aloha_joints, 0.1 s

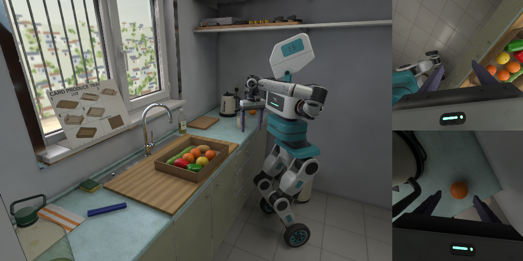R joints 84 127 -87 54 -82 102 -162, -48 -740 110, 1 21 -98, -100 1 0, 101. L joints 134 48 -114 97 119 -97 134, 439 262 272, 0 0 -100, 100 -1 0, 89. Torso joints 314. Base. Camera 998 1401 761, -20 -91 -37, -97 22 -3
[2.334, 0.835, -1.985, 1.691, 2.079, -1.692, 2.344, 0.69, 1.470, 2.215, -1.512, 0.944, -1.440, 1.786, -2.820, 0.79, 0.314, 0.000, 0.000, 0.000]

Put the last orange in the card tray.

[2.334, 0.835, -1.985, 1.691, 2.079, -1.692, 2.345, 0.69, 1.501, 2.226, -1.561, 0.962, -1.440, 1.756, -2.818, 0.75, 0.313, 0.000, 0.000, 0.000]
